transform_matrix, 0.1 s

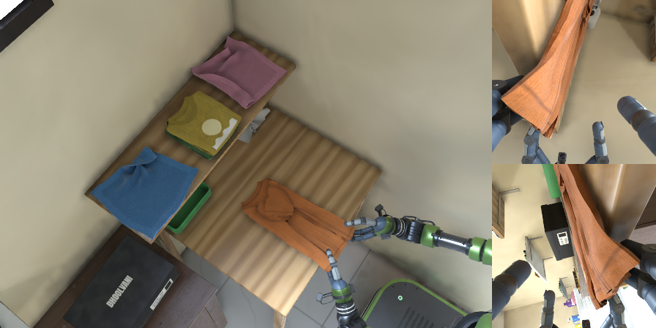R 458 -61 833, 78 62 -14, -18 0 -98, 75, tips 0 -47 146, 12 45 146, -12 45 147. L 458 63 833, 75 -65 -13, 17 0 99, 75, tips 0 47 146, 12 -45 147, -12 -45 147. Base. Camera 368 557 2493, 29 -34 -90, -81 -58 -4
right matrix: 0.607 -0.176 0.775 0.458 -0.787 0.000 0.616 -0.061 -0.108 -0.984 -0.139 0.833; gripper: 0.075; thumb: 0.000 -0.047 0.146; index: 0.012 0.045 0.146; middle: -0.012 0.045 0.147
left matrix: 0.645 0.171 0.745 0.458 0.756 0.000 -0.654 0.063 -0.112 0.985 -0.129 0.833; gripper: 0.075; thumb: 0.000 0.047 0.146; index: 0.012 -0.045 0.147; middle: -0.012 -0.045 0.147
base: 0.000 0.000 0.000

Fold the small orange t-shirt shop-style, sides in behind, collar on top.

right matrix: 0.607 -0.175 0.775 0.458 -0.787 0.000 0.616 -0.062 -0.108 -0.985 -0.138 0.830; gripper: 0.065; thumb: 0.000 -0.042 0.146; index: 0.012 0.040 0.146; middle: -0.012 0.040 0.147
left matrix: 0.645 0.170 0.745 0.457 0.756 0.000 -0.654 0.063 -0.112 0.985 -0.129 0.831; gripper: 0.065; thumb: 0.000 0.042 0.146; index: 0.012 -0.040 0.147; middle: -0.012 -0.040 0.147
